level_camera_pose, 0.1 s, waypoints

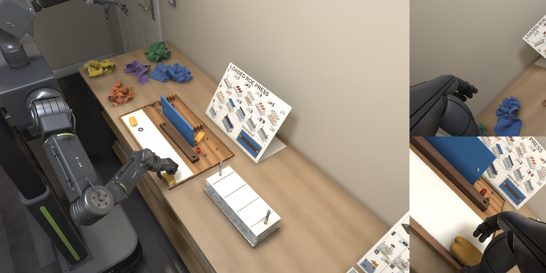R -158 1038 800, 0 100 0, 80 0 60, 48, tips 12 9 105, 20 69 105, 5 69 105, -8 33 56, -18 34 49. L -412 630 1409, 18 98 9, -86 20 -46, 81, tips 13 10 103, 18 -89 104, 3 -90 105, -11 -90 102, -24 -88 86. Base. Camera 1082, 0 71 70, 100 0 0
R461759450500600500580500560048t500500500i500500500m500500500r500500500l500500500 L397657602518598509414520454081t500500500i500500500m500500500r500500500l500500500 B500500500

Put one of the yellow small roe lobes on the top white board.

R461764450499600500581501559048l501500499 L397657602517598509414519454081
